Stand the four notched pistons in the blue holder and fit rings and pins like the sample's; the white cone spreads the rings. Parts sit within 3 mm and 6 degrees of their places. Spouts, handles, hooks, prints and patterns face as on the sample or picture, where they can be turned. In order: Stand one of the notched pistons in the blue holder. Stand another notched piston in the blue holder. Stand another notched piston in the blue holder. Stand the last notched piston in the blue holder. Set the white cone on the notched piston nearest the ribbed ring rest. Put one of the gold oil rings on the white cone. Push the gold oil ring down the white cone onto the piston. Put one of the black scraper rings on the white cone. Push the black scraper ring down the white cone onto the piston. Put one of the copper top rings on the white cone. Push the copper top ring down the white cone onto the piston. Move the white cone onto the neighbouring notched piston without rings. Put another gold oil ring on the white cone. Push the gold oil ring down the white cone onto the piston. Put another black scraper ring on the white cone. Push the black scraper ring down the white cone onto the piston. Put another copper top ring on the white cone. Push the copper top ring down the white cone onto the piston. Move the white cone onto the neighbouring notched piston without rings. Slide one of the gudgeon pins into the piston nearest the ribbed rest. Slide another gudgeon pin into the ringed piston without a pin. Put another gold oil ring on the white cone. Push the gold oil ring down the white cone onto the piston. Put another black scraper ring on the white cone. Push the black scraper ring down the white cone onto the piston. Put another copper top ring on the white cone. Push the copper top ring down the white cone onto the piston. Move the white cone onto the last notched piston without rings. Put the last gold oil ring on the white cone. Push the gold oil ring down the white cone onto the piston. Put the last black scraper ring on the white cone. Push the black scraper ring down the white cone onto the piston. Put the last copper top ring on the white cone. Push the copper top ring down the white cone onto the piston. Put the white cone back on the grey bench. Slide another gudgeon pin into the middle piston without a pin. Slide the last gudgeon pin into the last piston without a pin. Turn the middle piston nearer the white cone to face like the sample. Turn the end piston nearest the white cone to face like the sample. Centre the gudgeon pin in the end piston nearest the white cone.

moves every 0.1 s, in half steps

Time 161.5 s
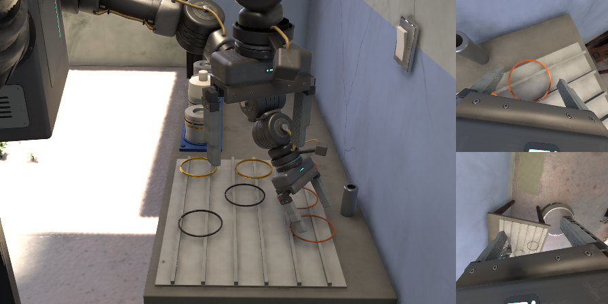C528 R510577390500600500410500457110e467498346 L552667479546582466441500419109e485575542

L498538500
L500532500500500498500
L500524500
hold
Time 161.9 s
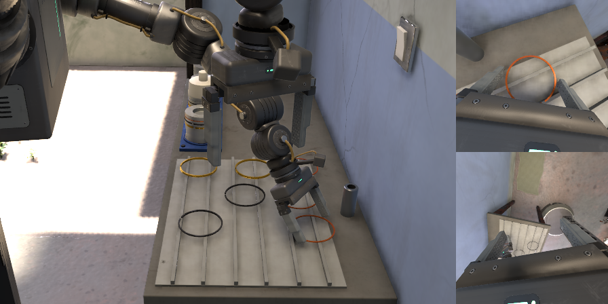C528 R510577390500600500410500457110e467498346 L552674479547582466441500419109e483581540

hold
L498500500500500500490
hold
hold
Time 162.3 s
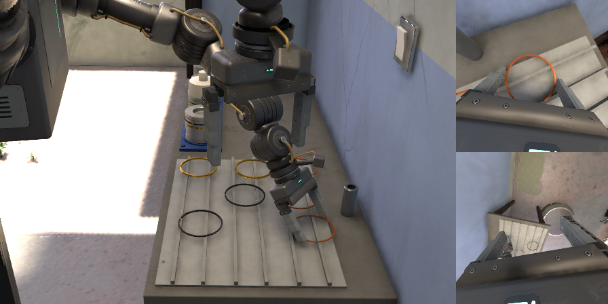C528 R510577390500600500410500457110e467498346 L552674479547582466441500419100e483581540

hold
hold
hold
L497480507500498500500
L494460518500496500500
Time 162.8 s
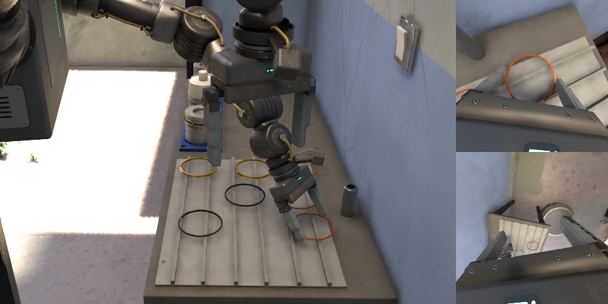C528 R510577390500600500410500457110e467498346 L551671480547582467442500419100e484580541

L482454549500486500500e508454566
L468462581500478500500
L461466601500472500500
L459468603498470500500
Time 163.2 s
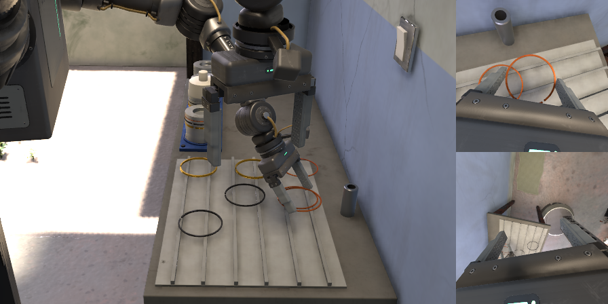C528 R510577390500600500410500457110e467498346 L544663497552582475456500410100e484572558

L458470605498468500500
L459470605500468502500
L458470605500468502500e474470577
L458470605500468500500
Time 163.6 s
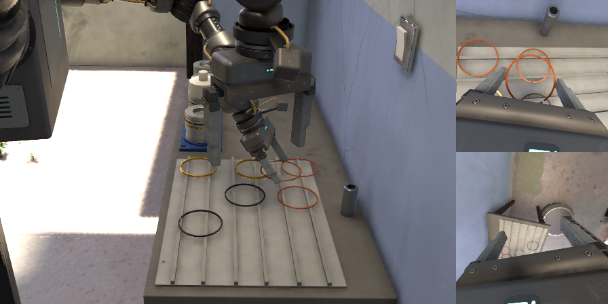C528 R510577390500600500410500457110e467498346 L535656519556582487478500402100e478566577

L456470610500466500500
L456470610500466502500
L458470607502466502500
L458472605502466500500e465472555
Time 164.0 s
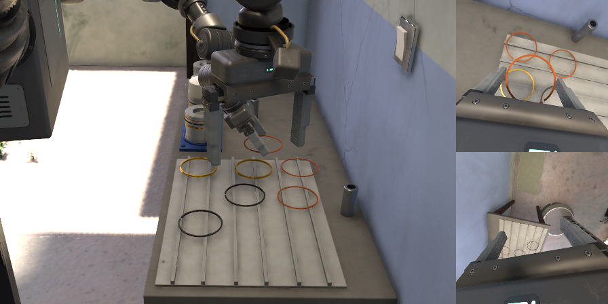C528 R510577390500600500410500457110e467497346 L525650542558582501503500400100e470561592

L458470605500464500500e462470553
L456470606500464502500e461472554
L456470608500464502500e458472550
L454472610500464500500e453470549
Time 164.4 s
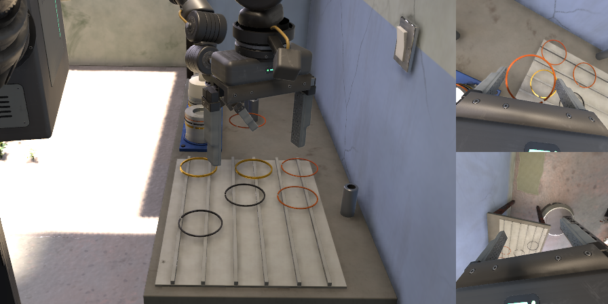C528 R510577390500600500410500457110e467497346 L516643564555582516528499404100e461555604

L454472608502466500500
L454470608502466502500
L454470606500466502500
L454470606500466500500
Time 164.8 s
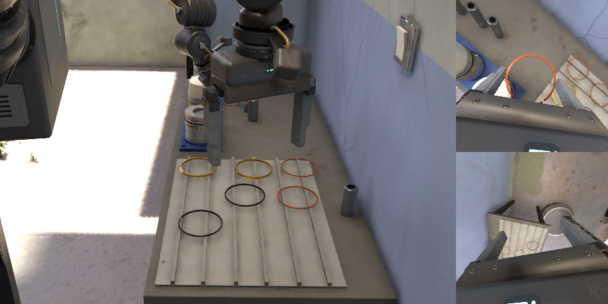C528 R510577390500600500410500457110e467497346 L506637586550582529551499414100e449550614

L454470606500466500500e441472541
L454470606500466502500
L453470604500466502500
L453470604502468500500
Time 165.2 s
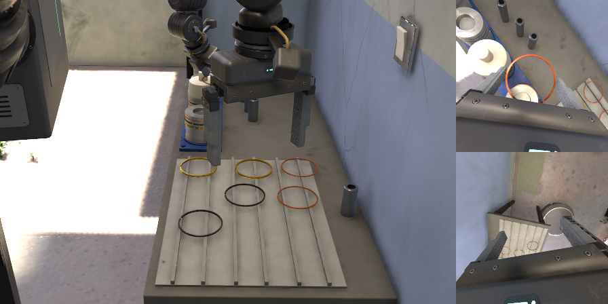C528 R510577390500600500410500457110e467497346 L495630609541582540570499429100e435545623

L453470604502468500500
L455476602500470500500
L458504591500474502500
L467532573500478502500
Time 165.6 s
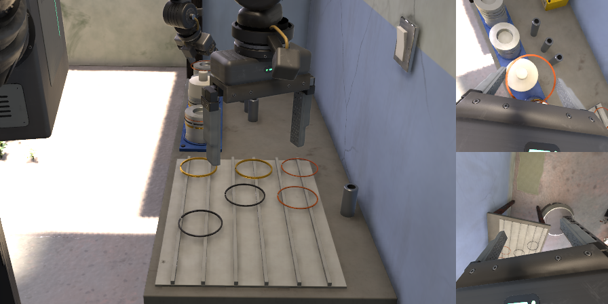C528 R510577390500600500410500457110e467497346 L486628629532582547583500445100e420545628

L479544545
L492542518502496500500e498512500
L498524502
L502506498
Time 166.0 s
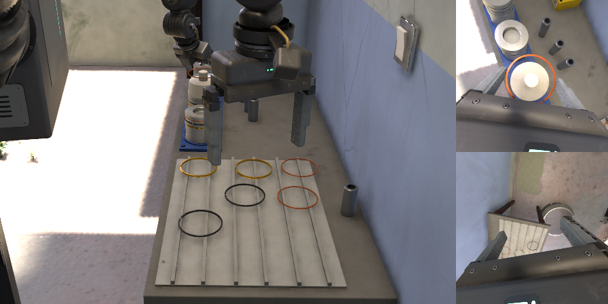C528 R510577390500600500410500457110e467497346 L484636633530582549586500448100e418548629

hold
hold
L500512498
L497524497
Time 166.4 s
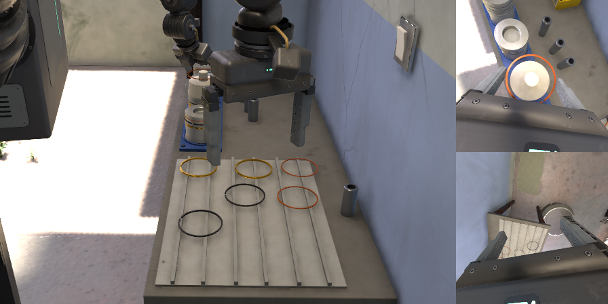C528 R510577390500600500410500457110e467497346 L484637633530582549585500448100e419548628

L497534497
L498536498
L500534500
L500528500500500500506
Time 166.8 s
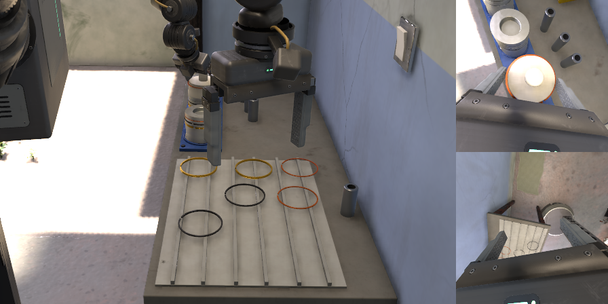C528 R510577390500600500410500457110e467497346 L484644632530582549585500448100e420551628

L498516500
hold
hold
L500500500498500500500
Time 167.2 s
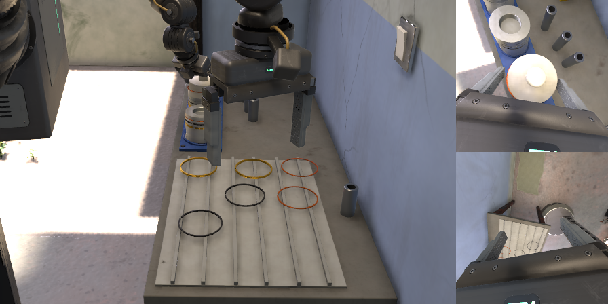C528 R510577390500600500410500457110e467497346 L483646632530582549585500448106e420552628

L502494502495500503500
L505488503491500506500
L505486505489500506500
L503486505491500504500
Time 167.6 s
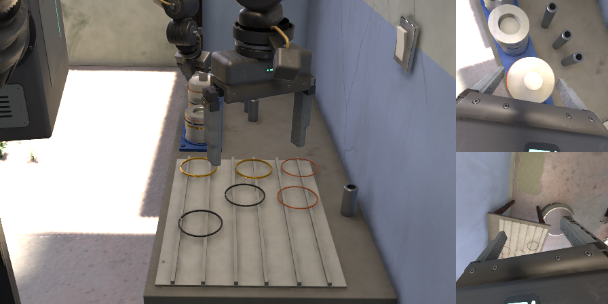C528 R510577390500600500410500457110e467497346 L484644633527586544585500448106e420551628

hold
hold
hold
L500500500500500502490
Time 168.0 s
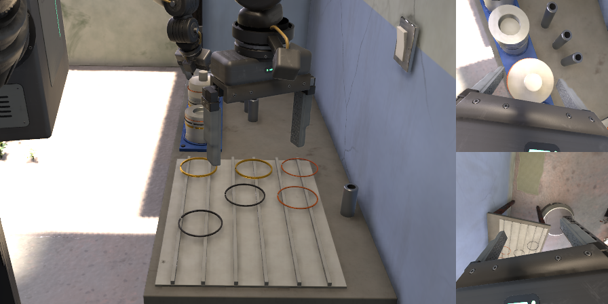C528 R510577390500600500410500457110e467497346 L484643633527586543585499448106e419550628

hold
hold
hold
L500508500
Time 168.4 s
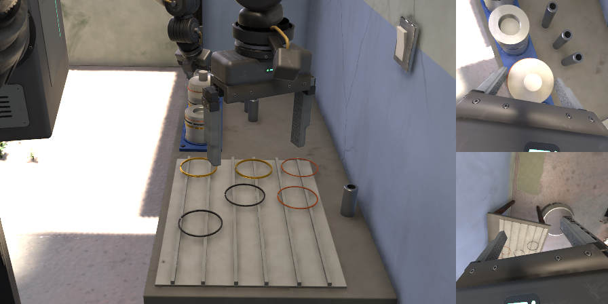C528 R510577390500600500410500457110e467497346 L484643633526587543585500448096e419550628

L500522500
L500534500500500500503
L500538500
L500538500
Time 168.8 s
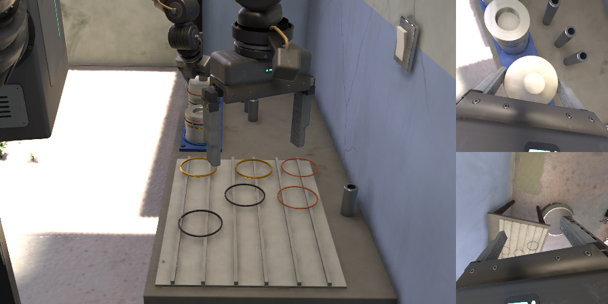C528 R510577390500600500410500457110e467497346 L485648634526586543586500448099e421553628

L498542500498500500500
L498544498e513514493
L498544498e513510495
L498534498
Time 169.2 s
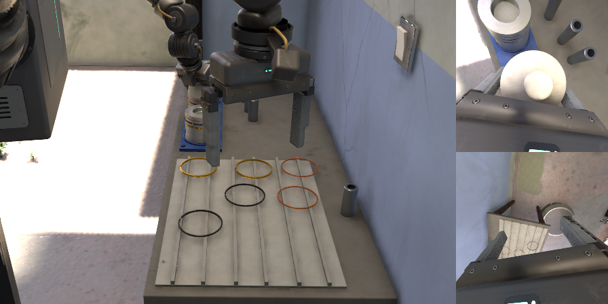C528 R510577390500600500410500457110e467498346 L484654633526586544586501448099e423555627

R502500502 L502502502500500500500
L500502500
hold
hold
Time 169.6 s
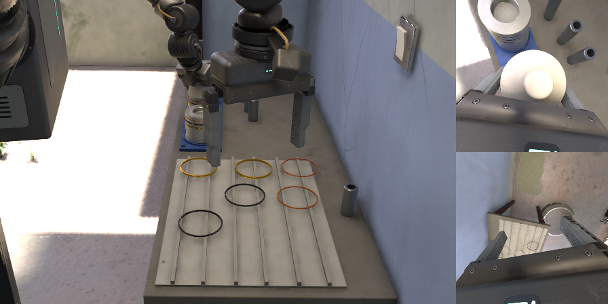C528 R510577390500600500410500457110e467498346 L484654633527586544585500448099e423555627

hold
L500502502500500500510
hold
hold
hold
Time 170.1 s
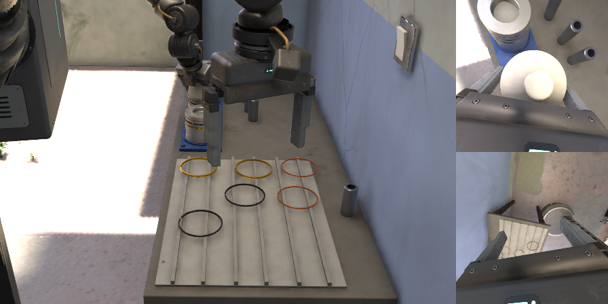C528 R510577390500600500410500457110e467498346 L485654634526586544585500448109e423555627

hold
L500486498
L500466498
L500442500498502500500
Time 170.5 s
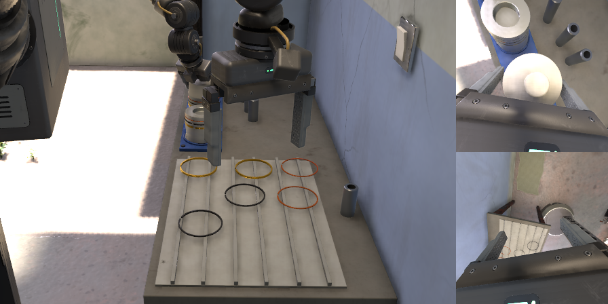C528 R510577390500600500410500457110e467498346 L485651634527586544585500448109e422553627

L500422500498504502460
L498416498495510505460
L497424495490520508460
L497442495490522508468
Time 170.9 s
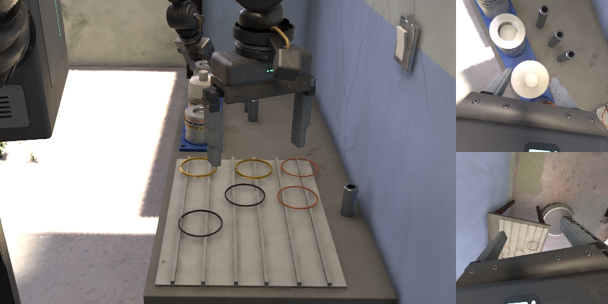C528 R510577390500600500410500457110e467498346 L484633633527589536579500439072e415547629

L497460497491518506500
L498480498495512503500
L500492500
hold
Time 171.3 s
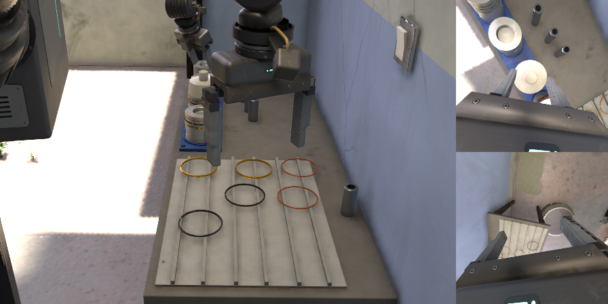C528 R510577390500600500410500457110e467498346 L484629633528591531575500434061e410545630

hold
hold
L500500498
hold
hold
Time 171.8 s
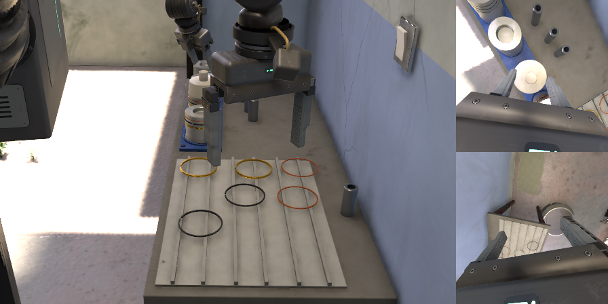C528 R510577390500600500410500457110e467498346 L484629632528591531575500434061e411545630

L500502500500500500488
L500512500
L500526500
L500536500
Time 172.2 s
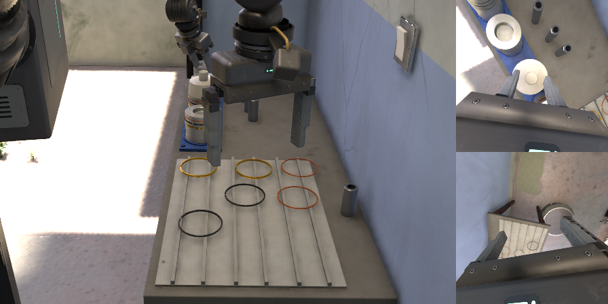C528 R510577390500600500410500457110e467498346 L484632632528591531575500434049e411546630

L502540502
L500534500e512504499
L500526500
L500512500500500500500
